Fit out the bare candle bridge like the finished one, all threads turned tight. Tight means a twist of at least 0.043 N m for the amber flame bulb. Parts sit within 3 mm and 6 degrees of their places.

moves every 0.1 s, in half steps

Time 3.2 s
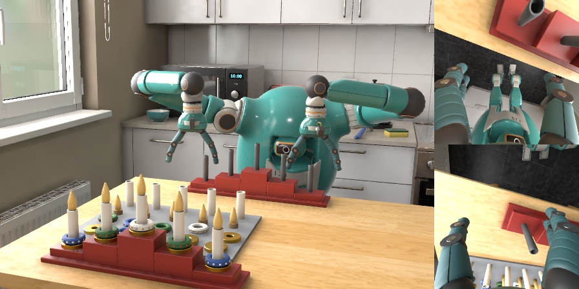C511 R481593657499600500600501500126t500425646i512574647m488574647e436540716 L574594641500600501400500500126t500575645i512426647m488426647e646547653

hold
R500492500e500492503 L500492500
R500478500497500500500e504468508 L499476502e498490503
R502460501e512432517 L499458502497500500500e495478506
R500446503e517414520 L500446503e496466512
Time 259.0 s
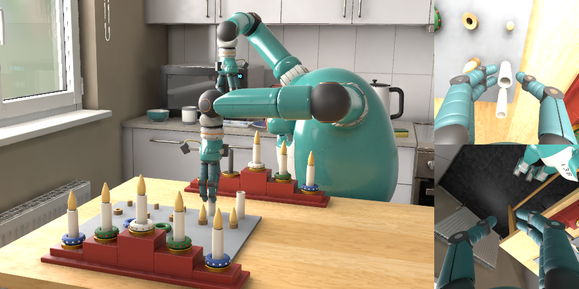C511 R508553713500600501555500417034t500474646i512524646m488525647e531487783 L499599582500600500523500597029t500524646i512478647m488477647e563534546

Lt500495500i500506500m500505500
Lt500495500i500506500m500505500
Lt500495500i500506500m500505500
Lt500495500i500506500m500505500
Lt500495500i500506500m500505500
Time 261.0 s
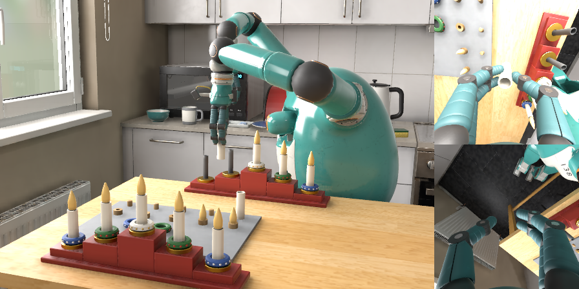C511 R508553713500600501555500417034t500474646i512524646m488525647e531487783 L504567604499600499523501597013t500516645i512487647m488484646e555523552

L527478618
L527486618
L527492608
L523498590e446484552
L514508561e465490536
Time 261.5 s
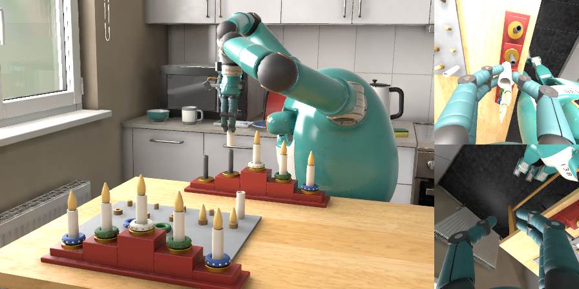C511 R508553713500600501555500417034t500474646i512524646m488525647e531487783 L512564636500600499523501597013t500516645i512487647m488484646e536519566

L508514533
L503510512
hold
L500500500
hold
hold
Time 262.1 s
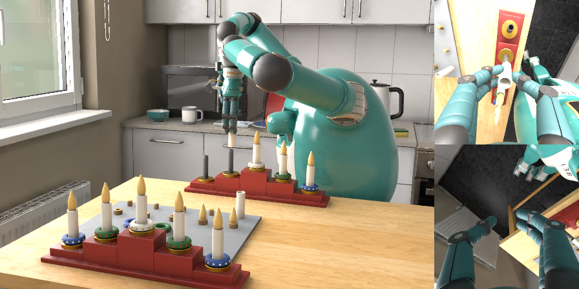C511 R508553713500600501555500417034t500474646i512524646m488525647e531487783 L512566639500600500523500597013t500516645i512487647m488484646e534519569

L496502499
L494506498
L496512499
L497516500
L500518500
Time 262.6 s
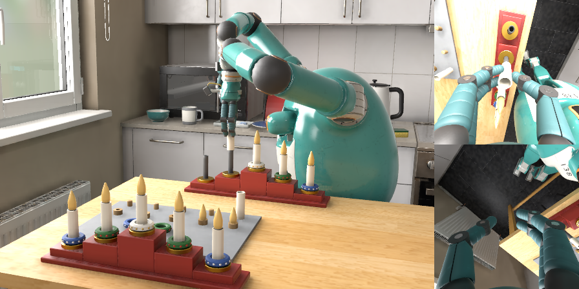C511 R508553713500600501555500417034t500474646i512524646m488525647e531487783 L511568638500600500523500597013t500516645i512487647m488484646e533521569

L500522500
L500532500
L502542501
L500548500
L500552500
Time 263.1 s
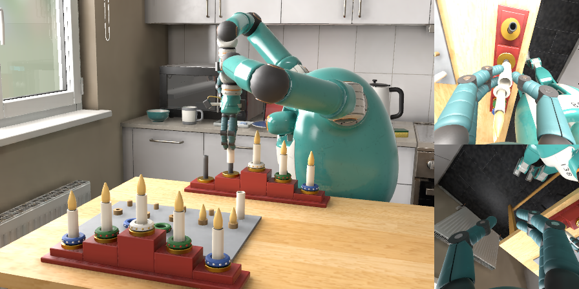C511 R508553713500600501555500417034t500474646i512524646m488525647e531487783 L512578638500600500523500597013t500516645i512487647m488484646e532526568

L500544500
L500530500
L500518500
L500510500
L498506499
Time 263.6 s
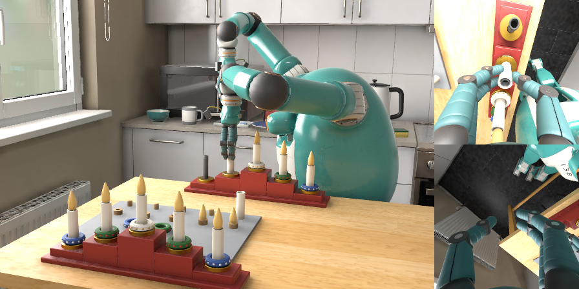C511 R508553713500600501555500417034t500474646i512524646m488525647e531487783 L512585639500600500523500597013t500516645i512487647m488484646e532530567

hold
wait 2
L500498500t500498499i500502499m500502499
L500492500t500499500i500500501m500501500
L500476500t500502500i500498500m500498500
L500460497t500503500i500497500m500497500
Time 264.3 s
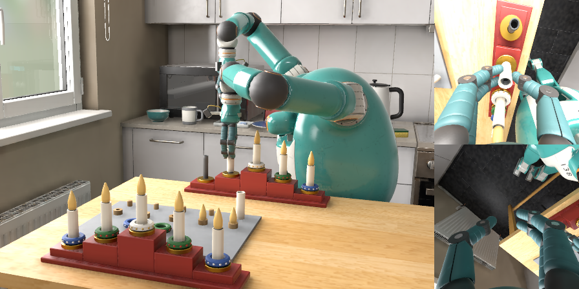C511 R508553713500600501555500417034t500474646i512524646m488525647e531487783 L512583638500600500523500597015t500517645i512487647m488484647e532529567

L501448488t500504500i500496500m500496500e515466494
L503446472t500508500i500489500m500492500
L505464446t500511500i500487500m500491500
L507486420t500509499
L510498397t500504500
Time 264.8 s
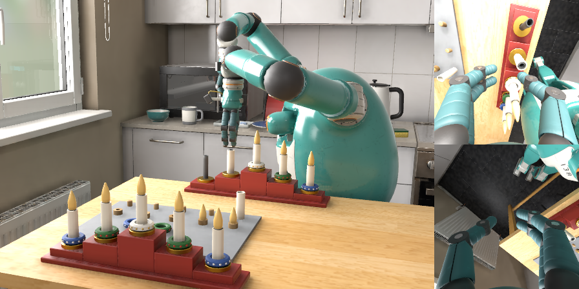C511 R508553713500600500555500417034t500474646i512524646m488525647e531487783 L512573630500600500523500597035t500527646i512476647m488475646e542524560

L512504384m500498500
L513510380
L511514378t500499500e614492455
L511522378
L511530383
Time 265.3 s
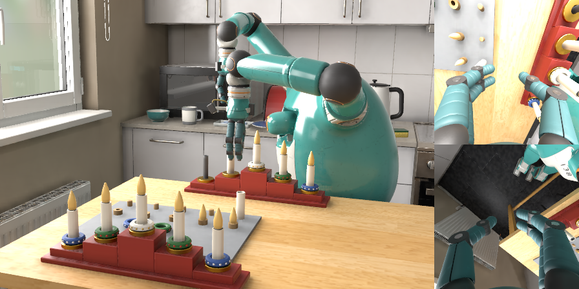C511 R508553713500600500555500417034t500474646i512524646m488525647e531487783 L516576594500600500523500597040t500530645i512472647m488473646e572523546

L509544399
L507554420
L503552452
L502542481
L500522497
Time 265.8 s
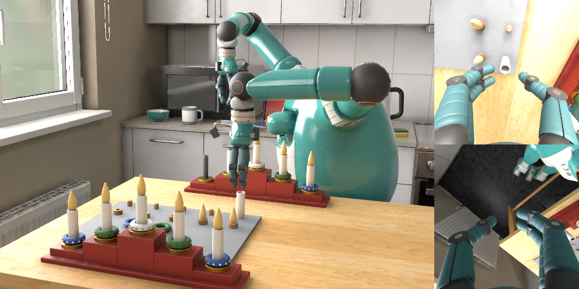C511 R508553713500600500555500417034t500474646i512524646m488525647e531487783 L518589576500600500523500597040t500529645i512472647m488472646e584524544

hold
L499500502
hold
L500502500t500496500i500505500m500504500
L500510500t500495500i500506500m500505500
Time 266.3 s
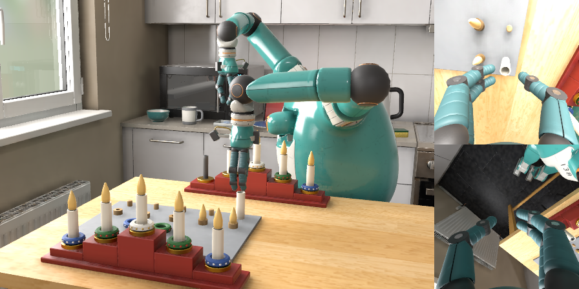C511 R508553713500600501555500417034t500474646i512524646m488525647e531487783 L518590577500600500523500597037t500528645i512474647m488474646e584524544

L500520500t500495500
L500528500t500495500i500506500m500505500
L501534498t500495500i500506500m500505500
L501532498t500495500i500506500m500505500
L500524500t500495500i500506499m500505500
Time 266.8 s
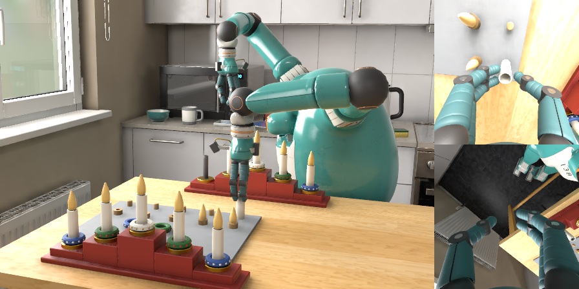C511 R508553713500600501555500417034t500474646i512524646m488525647e531487783 L518598576500600500523500597021t500520645i512482647m488481646e583526543

L500516500t500495500i500506499m500505500
L500510500t500495500i500506500m500505500
Lt500495500m500505500
L500502500t500499500i500501500m500501500
Lt500496498i500502498m500503498
Lt500495497i500503498m500504498
Lt500493497i500505498m500505498
Lt500494498m500505499
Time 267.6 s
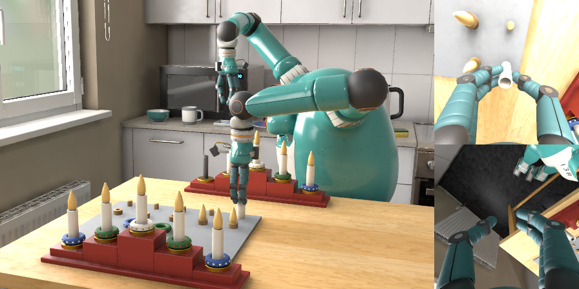C511 R508553713500600501555500417034t500474646i512524646m488525647e531487783 L518599576500600500523500597013t500516645i512487646m488485646e583527543

hold
hold
L500488500
L499470502
L498446506
L496428515
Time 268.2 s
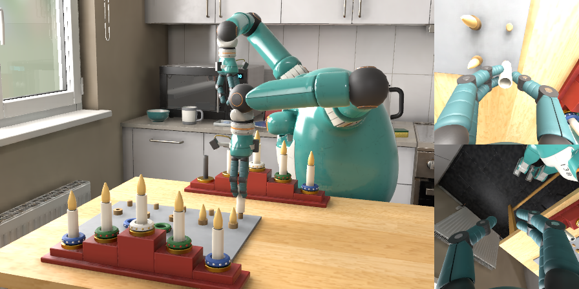C511 R508553713500600501555500417034t500474646i512524646m488525647e531487783 L518593577500600500523500597013t500516645i512487646m488485647e583525543

L488424536
L480428560e454494505
L473440582
L465450599
L462464607
